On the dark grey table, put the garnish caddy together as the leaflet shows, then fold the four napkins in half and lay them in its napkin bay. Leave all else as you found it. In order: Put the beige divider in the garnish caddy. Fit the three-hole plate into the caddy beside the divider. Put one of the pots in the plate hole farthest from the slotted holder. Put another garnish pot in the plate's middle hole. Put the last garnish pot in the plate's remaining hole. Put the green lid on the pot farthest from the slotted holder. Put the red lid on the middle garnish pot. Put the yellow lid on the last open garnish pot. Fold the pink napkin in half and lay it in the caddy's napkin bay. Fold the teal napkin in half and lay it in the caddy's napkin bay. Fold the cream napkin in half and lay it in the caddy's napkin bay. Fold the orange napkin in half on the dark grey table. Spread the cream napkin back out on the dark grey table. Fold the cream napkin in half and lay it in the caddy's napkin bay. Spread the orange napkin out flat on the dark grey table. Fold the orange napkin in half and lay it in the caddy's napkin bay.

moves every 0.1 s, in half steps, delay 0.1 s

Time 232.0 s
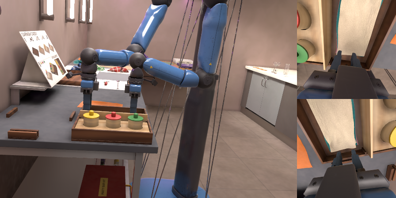C515 R440592526501600500506500400032e485528592 L492592530500600500493500600032e571545542

R500520496 L502520496
R501512497 L502514499
R502510499 L500510500
L499504498
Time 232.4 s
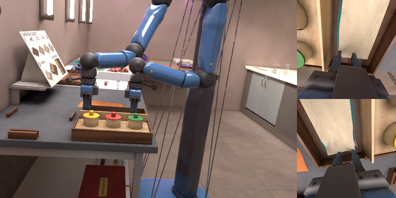C515 R441596526501600499506499400032e485527591 L493596530500600500492500600032e571545542

hold
L500500500
hold
R500500500
R500502500 L500502500
R500506500 L500506500
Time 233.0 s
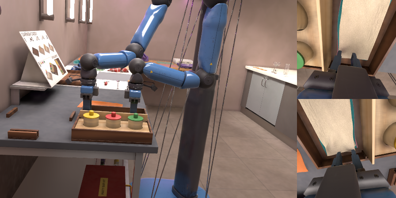C515 R441596526501600499506499400032e485527591 L492596529500600500492500600032e571545542

R500510500 L500512500
R500514500 L500514500
R500514500 L500514500
R500512500 L502512499
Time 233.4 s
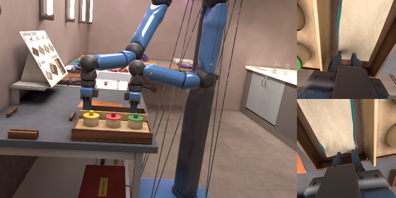C515 R440598526501600499506499400032e485527591 L492599529500600500492500600032e571545542

R500510500 L502508499
R500506500 L500506500
hold
hold
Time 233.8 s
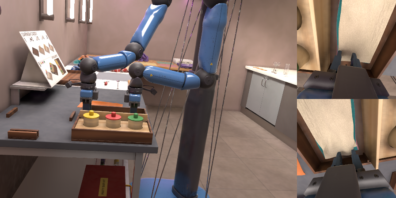C515 R440600525501600499506499400032e484527591 L493601529500600500492500600032e571545542

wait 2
R502502499 L500500500
R502504499 L500502500
R500504500 L500504500
R500506500 L500506500
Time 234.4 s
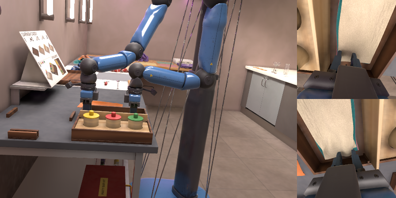C515 R441601525501600499506499400032e484527590 L492601529500600500492500600032e571545542

R500506500 L500506500
R500504500 L500504500
R500504500 L500504500
R500504500 L501504502
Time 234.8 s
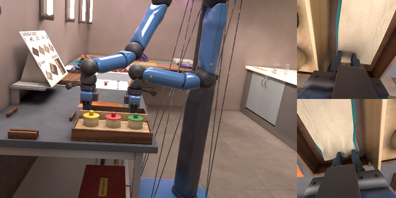C515 R441602525501600499506499400032e484526590 L492602529500600500492500600032e571545542

R500504500 L501506502
R500506500 L500506500
L500506500
hold
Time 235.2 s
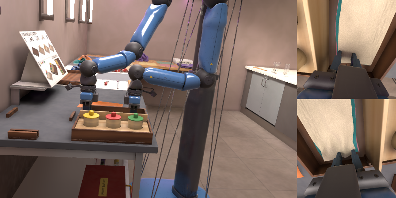C515 R441603525501600499506499400032e484526590 L492603529500600500492500600032e571545542

hold
R500506500500500500493 L500506500500500500493
hold
R500504500
R500504500500500500504 L500506500502500499504
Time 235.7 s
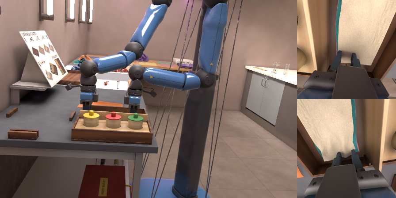C515 R441603525501600499506499400025e484526590 L492603529499600500492500600026e571545542

R500506500500500500495 L500506500502500499495
L502506499500500500500
L502506499500500500494
hold
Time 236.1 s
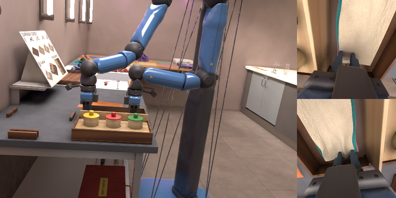C515 R441603525501600499506499400021e484526590 L492603529500600500492500600021e571545542

R500504500
R500504500500500500497
R500506500
hold
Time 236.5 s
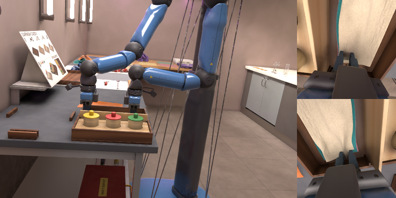C515 R441603525501600499506499400018e484526590 L492603529500600500492500600021e571545542

hold
hold
hold
R500506500500500500503
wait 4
R501506502500500500497
hold
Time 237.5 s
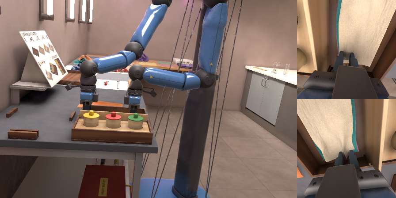C515 R441603525501600499507499400021e484526590 L492603529500600500492500600021e571545542

hold
hold
hold
R500506500500500500493 L500508500500500500493
L500506500
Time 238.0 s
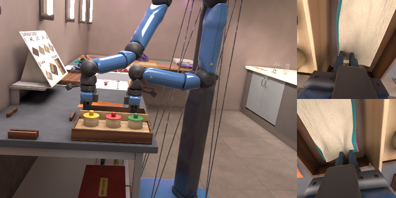C515 R441603525501600499507499400012e484526590 L492603529500600500492500600021e571545542

R498504501500500500496
L500506500500500500493
R500506500500500500497
L502506499500500500496
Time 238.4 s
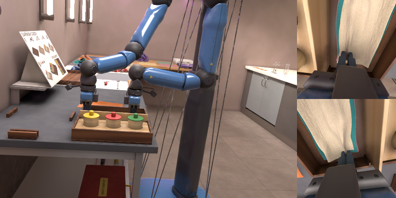C515 R440603525501600499507499400002e484526590 L492603529499600500492500600011e571545542

hold
R500504500 L502506499502500499497
hold
hold
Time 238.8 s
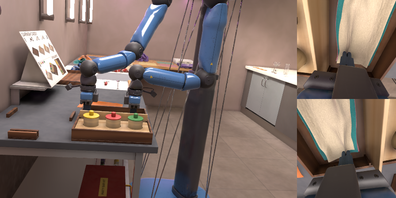C515 R441603525501600499507499400002e484526590 L492603529499600500492500600002e571545542

hold
R499506498
R501506497 L502506496499500498504
R500504496
L501506495
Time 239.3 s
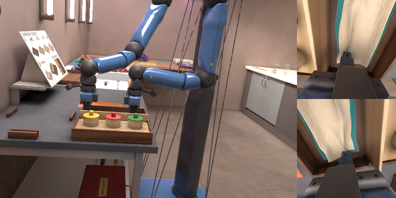C515 R441603525501600499507499400002e484526590 L492603529500600500492500600002e571545542

R500506496 L501506495500500500500
R499504494 L503506493
R499504494 L503506493
R500506496 L501506495
